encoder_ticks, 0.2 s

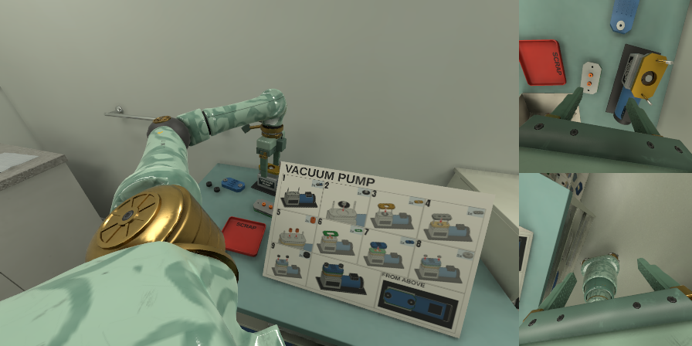R joints 117 39 -103 112 -108 102 -142, 448 -157 1024, 0 0 -100, 0 -100 0, 110. L joints 119 93 -103 91 130 -120 -14, 373 592 1003, 0 1 -100, 80 60 0, 78. Torso joints 299. Base. Head 67 33. Camera 116 82 1354, 33 77 -55, 92 -39 0
3383,2496,882,3317,814,3205,437,110,3400,3106,878,3089,3524,682,1891,78,299,0,0,2048,2810,2426

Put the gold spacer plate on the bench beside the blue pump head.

3383,2496,882,3317,814,3205,437,110,3378,3023,888,2886,3519,699,1753,78,299,0,0,2048,2810,2426
